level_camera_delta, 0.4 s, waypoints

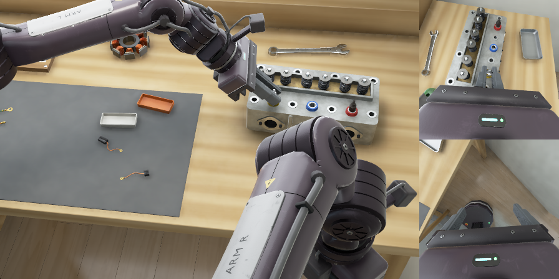R 121 709 303, 0 100 0, 60 0 -80, 110. L 82 791 707, 67 74 -6, -8 0 -100, 11. Camera 875, -4 79 61, 100 4 0

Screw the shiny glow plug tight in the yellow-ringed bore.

R500500499500500500500 L501502501501533500490
